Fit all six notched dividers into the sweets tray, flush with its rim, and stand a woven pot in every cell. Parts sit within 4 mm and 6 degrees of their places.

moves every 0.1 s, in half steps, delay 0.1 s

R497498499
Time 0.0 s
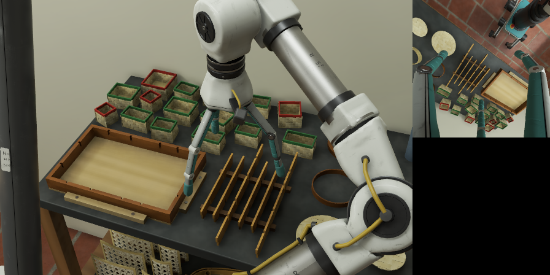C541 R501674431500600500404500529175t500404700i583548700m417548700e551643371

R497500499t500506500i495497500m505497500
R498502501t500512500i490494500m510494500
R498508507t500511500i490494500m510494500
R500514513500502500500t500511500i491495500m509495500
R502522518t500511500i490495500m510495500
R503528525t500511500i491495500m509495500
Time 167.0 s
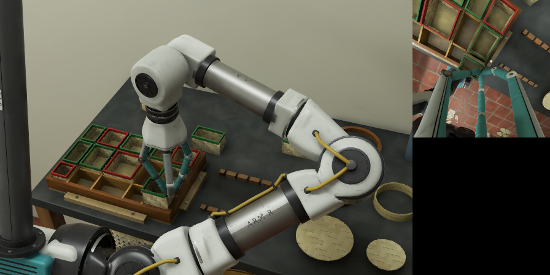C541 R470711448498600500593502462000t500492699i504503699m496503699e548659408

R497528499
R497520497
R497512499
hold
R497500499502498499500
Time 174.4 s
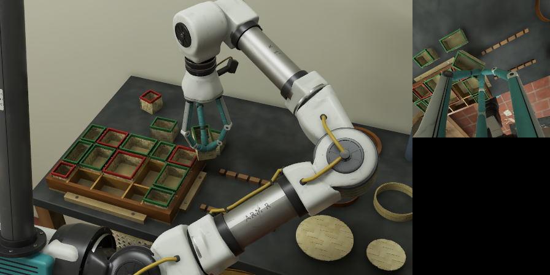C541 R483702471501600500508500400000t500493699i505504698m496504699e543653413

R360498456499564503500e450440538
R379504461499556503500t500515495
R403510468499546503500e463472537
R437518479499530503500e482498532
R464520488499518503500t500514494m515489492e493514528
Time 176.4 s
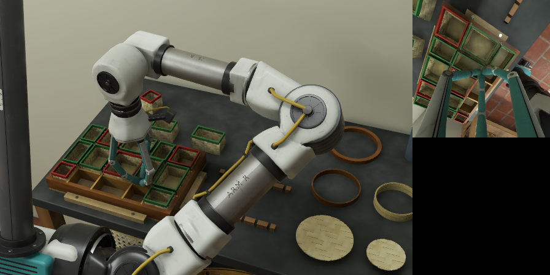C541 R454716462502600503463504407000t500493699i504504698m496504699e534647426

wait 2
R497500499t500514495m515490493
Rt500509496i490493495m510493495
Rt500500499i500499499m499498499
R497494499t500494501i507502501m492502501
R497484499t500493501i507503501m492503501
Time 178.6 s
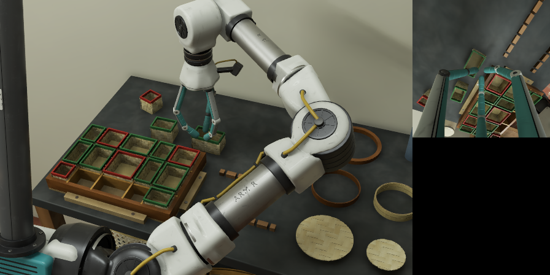C541 R488712496500600499458500409015t500486700i512507699m488508699e540656426

hold
hold
R497510499m500499500
R497522499t500503500i498499500m502498500
R497528499t500505500i496498500m504497500
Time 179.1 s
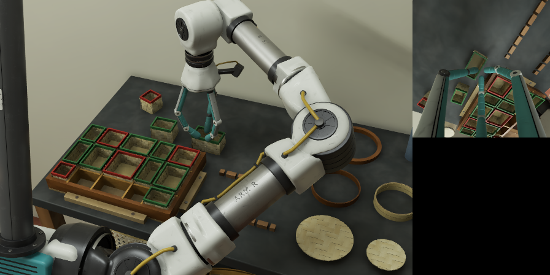C541 R488714496500600500458500409014t500487700i512507699m488507699e540657426

R497524497t500505500i496498500m504498500
R497514497t500505500i496497500m504498500
Rt500505500i496497500m504498500
Rt500500499i496497500m500499500
Ri495497500
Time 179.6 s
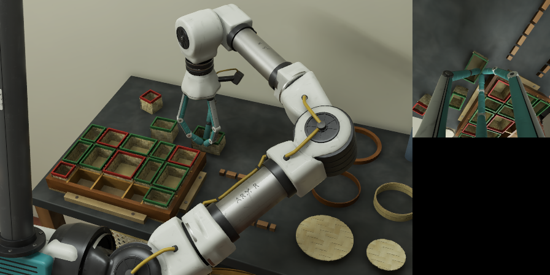C541 R488718496500600500458500409003t500491700i506504700m493505700e541658426

Rt500506498i496497498m505496498
Rt500513497i490493495m512493495
Rt500517495i485490492m518490492
R497498499t500515494i484488491m517489492
Ri484488491
Ri485489492
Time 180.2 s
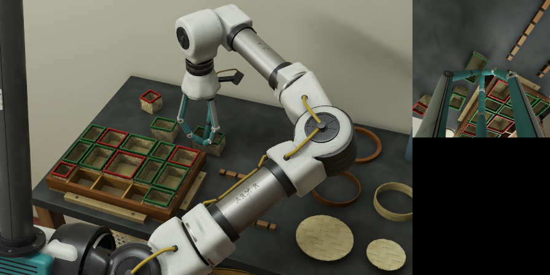C541 R488718496500600500458500409000t500494699i504504699m495504699e541659426

hold
R497494499
R497484499
R497468499
R496442500
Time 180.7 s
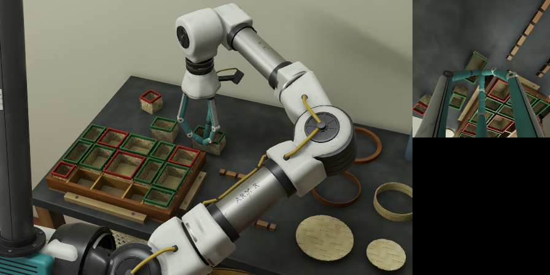C541 R488716496500600500458500409000t500494699i504504699m495504699e540658426

R492422496
R480422486
R462436473
R435460451e487472494
R412480434500498500500
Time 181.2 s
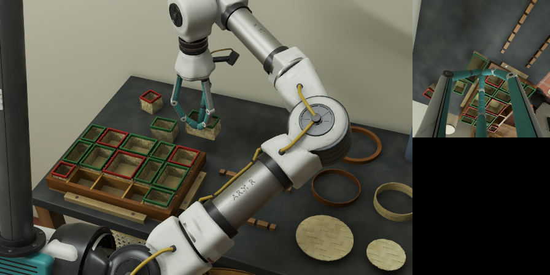C541 R483702492500600500458500409000t500494699i504504699m495504699e537652426

R391492418
R380496410
R374498406498498501500
R373498404498496501500e465462515
R376498405
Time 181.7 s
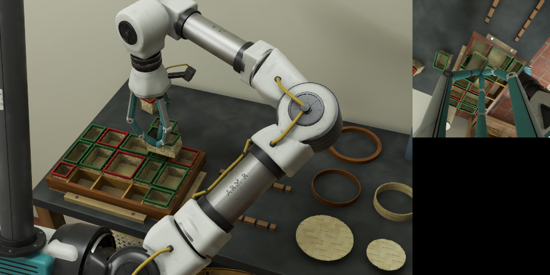C541 R458702474501600501460501408000t500494699i504504699m495504699e531644428

R381500407
R396504419499498503500
R415510436e469496537
R444516457e481512537
R468520476
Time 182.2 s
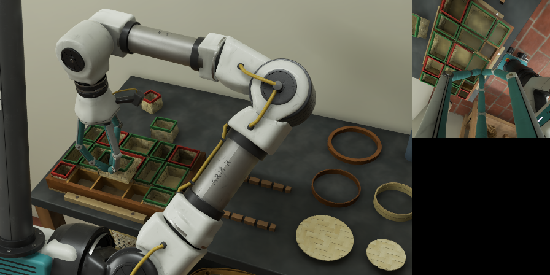C541 R437703458500600500462501408000t500494699i504504699m495504699e521638434

R486514490i486490493
R493506494
hold
hold
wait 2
R497506499500496500500
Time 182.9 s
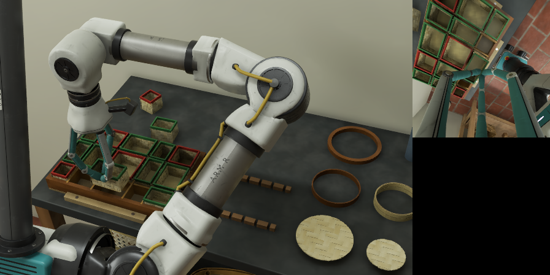C541 R435705457500600500462500408000t500494699i504504699m495504699e521639435

R498514501503494501500
R498522501
R497524499
R497528499
R497530499
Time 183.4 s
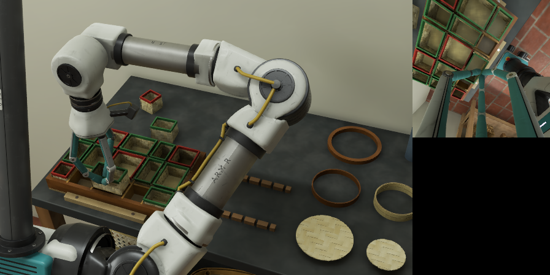C541 R435709457499600501464501407000t500494699i504504699m495504699e522641437

R497532499
R499530498
R499522498
R497512499
hold
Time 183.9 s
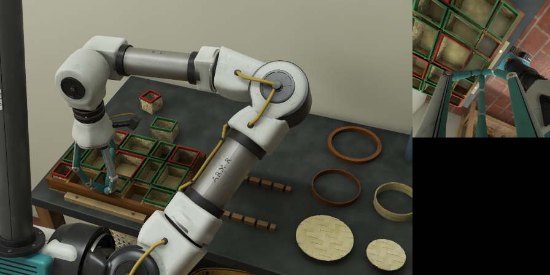C541 R435716457499600501464500407000t500494699i504504699m495504699e523643438

hold
hold
R497500499t501511496i489493495m512492494
Rt500504499i496498499m504497499
Rt500499500i501500500m499500500
R497496499t500499500m499500500
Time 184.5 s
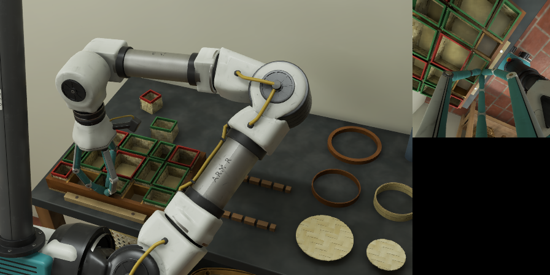C541 R435716457499600501464501407001t500493699i504505699m495505700e522643439

R497486497t500499500i502501500m499501500
R497474499t500498500i502501500m498501500
R502460506t500495500i506503500m496502500
R509456518i506502500m496502500e506496487
R520466542499500498500m497501500e512504491
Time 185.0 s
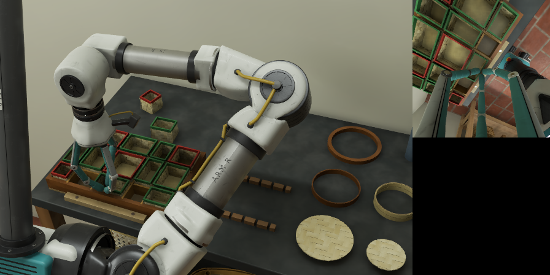C541 R435712458499600501464501407011t500487700i509507700m491507700e523642437

R530480566i502499500m498500500e515518501
R545492592e518530508
R554496612e521536511
R560498623e514532514
R563498626499498498500e509530518
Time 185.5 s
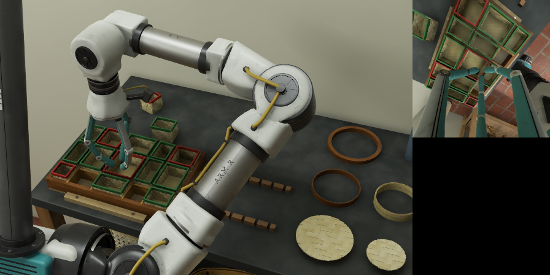C541 R444708475499600500464500407015t500486700i512507700m488507700e525647439

R563498626
R562500622
R552508607
R542514585
R527520556
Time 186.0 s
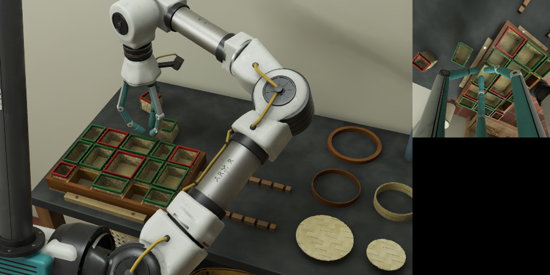C541 R458709501500600499465499406015t500486700i512507700m488507700e524652444

R514518531
R503512514
hold
hold
R497498499
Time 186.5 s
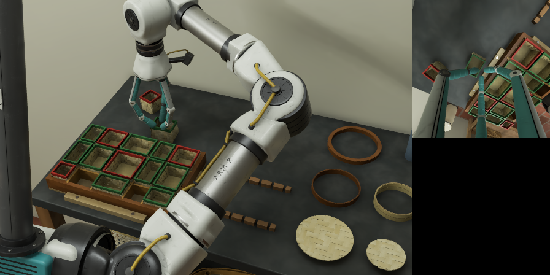C541 R461713507500600500465500406015t500486700i512507700m488507700e524654446

hold
R497500499
R497510499
R497522497t500503500i497499500m503498500
R499526498t500505500i495497500m505497500
R499524498t500505500
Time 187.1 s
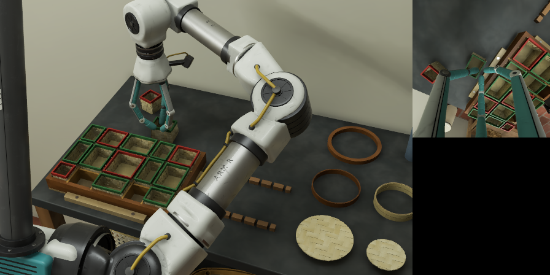C541 R461716507500600500465500406009t500489700i509506700m491506700e524655446

R497514499t500505500i495497500m505497500
Rt500501500i500499500m505497500
Rm505497500
Rt500507497i493495497m505496497
Rt500512495i486492494m511492493
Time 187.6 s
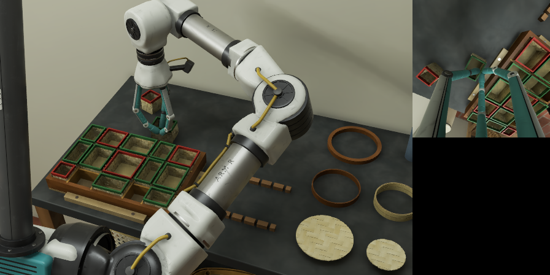C541 R461718507500600500465500406002t500491700i507504700m496504700e525656446

Rt500516494i482490492m516489491
Rt500514495i483490492
Rm515490492
hold
Rt500514495
hold
R497496499
R497486499
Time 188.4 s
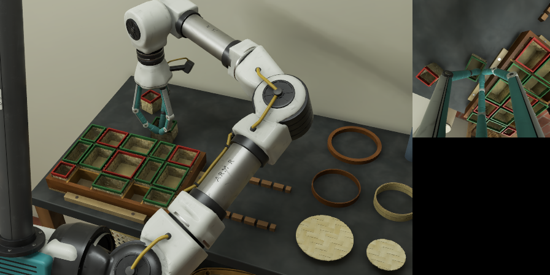C541 R461718507500600500465500406000t500493699i505504699m497504699e525656446

R497472499e497488497
R497446497e493476492
R496426495
R486420486
R473432474
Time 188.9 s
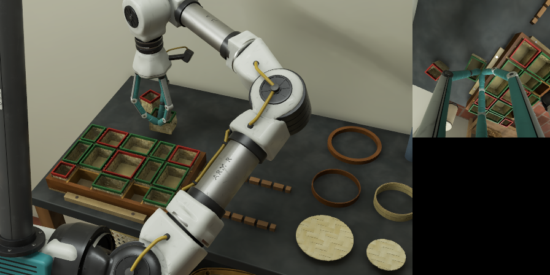C541 R460707506500600500465500406000t500493699i505504699m497504699e523651445

R452456451
R432478431
R414492410500502500500
R401496398e482474496
R396498391500504500500
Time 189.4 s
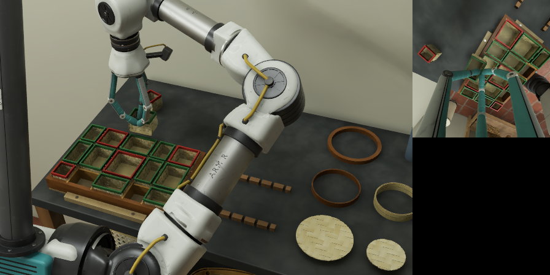C541 R446702492500600500464500407000t500493699i505504699m497504699e519645444

R395498389
R399498392
R403498397498502501500
R416504411e458472507
R431512429e466478506
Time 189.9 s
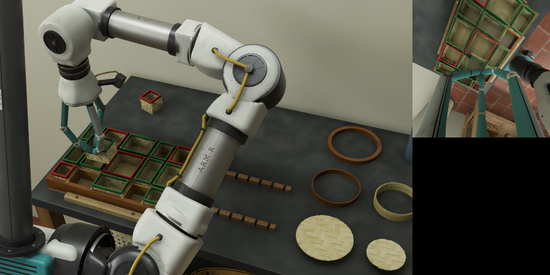C541 R425702470501600501463501407000t500493699i505504699m497504699e509637445

R455518453
R473518474
R489512487
hold
R497502497
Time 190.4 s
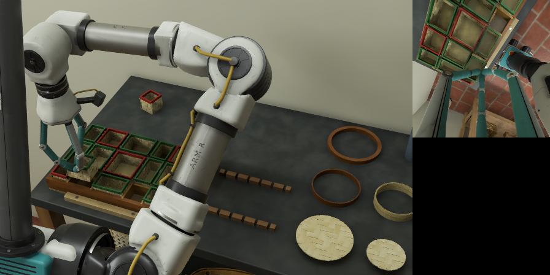C541 R419705463500600500462500407000t500493699i505504699m497504699e506635446

hold
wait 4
R498500501
hold
hold
R497498499
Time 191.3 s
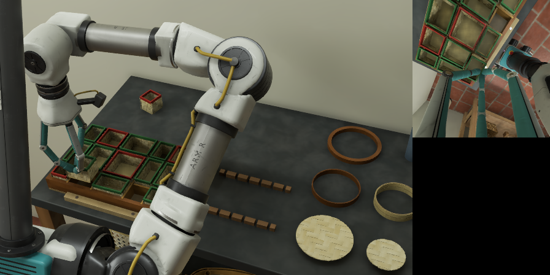C541 R419706463500600500462500407000t500493699i505504699m497504699e506635446

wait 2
R495506498501502497500
R495514498500504496500
R495520498
R496522500
R498528501
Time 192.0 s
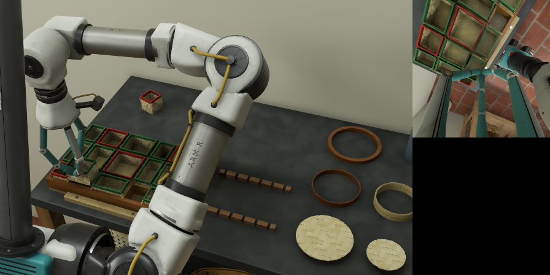C541 R419709463502600500461501408000t500493699i505504699m497504699e505635447

R498532501
R497532499
R497528497
R497520499
R497514499
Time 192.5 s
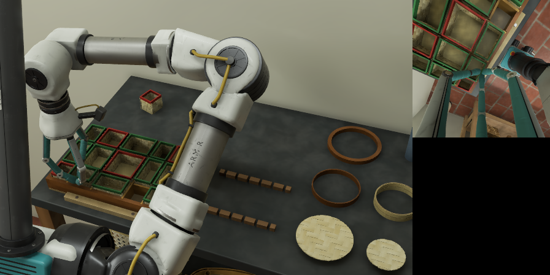C541 R419715463502600500461501408000t500493699i505504699m497504699e505638449

hold
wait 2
Rt500510496i488492494m511492494
R497500499t500503499i496497499m504497499
R497498499t500499500i501500500m499500500
R497496499t500499500i501501500m499501500
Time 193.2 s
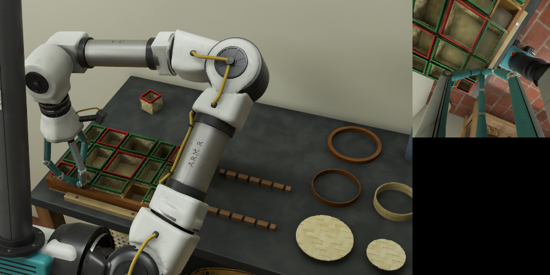C541 R419716464502600500461501408001t500492699i505504699m496504699e505638449

R497484499t500499500i502501500m498501500
R498472501t500498500i502501500m498501500
R504458511500502500500t500496500i504502500m495503500
R510456528500504500500t500496500i504502500m495502500
R521466558500508500500t500498500i503501500m496501500
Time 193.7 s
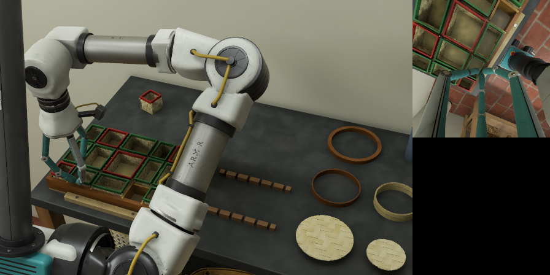C541 R419712465502600500460501408011t500487699i509506699m491507699e505637448

R534482586500510500500i502500500e518516502
R544494614500512500500
R553498632502514499500m499500500
R556500641503516501500
R558500645503518501500
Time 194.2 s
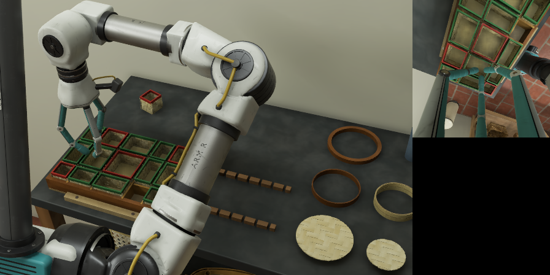C541 R428708486501600500453500412015t500486699i512507699m488507699e508642450

R560500646502518499500e493530528
R558498645502518499500e479524531
R557498643502516499500
R555500639502516499500
R550506624502514499500
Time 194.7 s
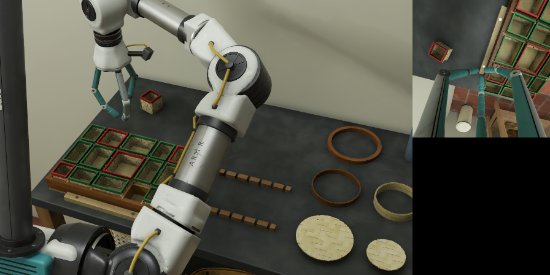C541 R441709518500600499442499419015t500486699i512507699m488507699e504648458

R540510603504512499500
R527518569504508499500
R515520541
R507516519502504499500
hold
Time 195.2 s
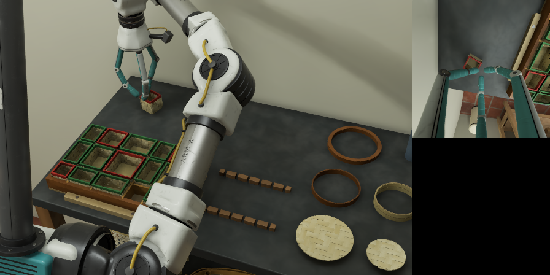C541 R449712536500600499436500423015t500486699i512507699m488507699e499653463

hold
hold
R497510497
R497520497t500503500i498499500m502499500
R497526497t500505500i496498500m504498500
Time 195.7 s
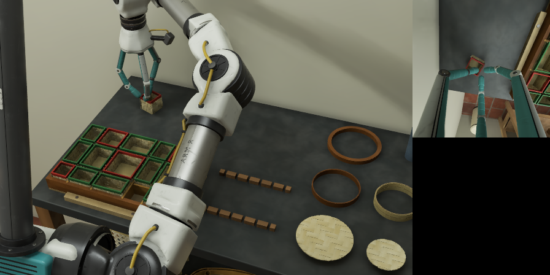C541 R449715537500600500435500424012t500488699i511506699m489507699e499653463

R497524499t500505500i496498500m504498500
R497514497500498500500t500505500i496498500m504497500
R497506499t500501500i496497500m504497500
Ri500499500m504497500
Ri501500500m504497500
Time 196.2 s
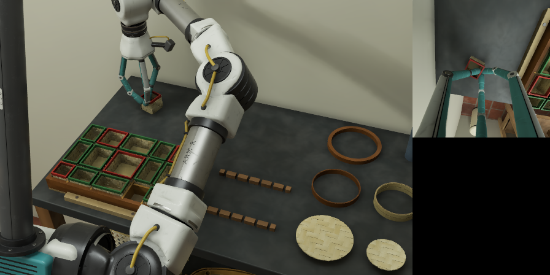C541 R449718537500600500436500423003t500490700i507505700m494504700e500655464

Rt500505498i496497498m503498498
Rt500510496i489493495m509494495
Rt500514494i483490492m515490492
Rt500514495i484490493m516489492
Ri484490493
